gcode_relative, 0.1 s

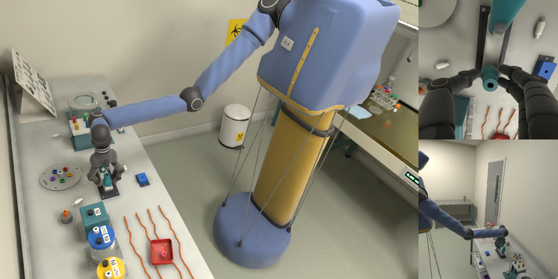R 929 -201 77, -2 0 -100, -100 5 2, 40, tips 0 -32 177, 15 30 178, -15 31 178. Base. Camera 1231 767 1137, -52 -58 -62, -81 57 14

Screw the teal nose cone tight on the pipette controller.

G91 G1 X-0.4 Y0.0 Z0.4 A0.0 B0.0 C0.0 S39.9
